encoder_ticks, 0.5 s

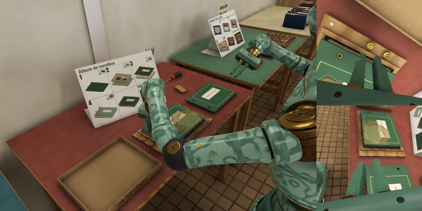R joints 30 55 -7 114 -102 92 -97, 455 -234 1028, 20 81 -55, 93 2 37, 14. L joints 72 34 -57 82 106 -124 10, 577 240 914, 7 1 -100, 95 31 7, 13. Torso joints 300. Base. Camera 61 764 1554, 55 -61 -57, -75 -66 -3
2389,2673,1972,3346,890,3094,939,14,2868,2436,1395,2986,3250,635,2165,13,300,0,0,2048

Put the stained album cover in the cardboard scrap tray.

2390,2674,1973,3346,890,3094,939,14,2754,2520,1410,3304,3020,725,2216,13,299,0,0,2048
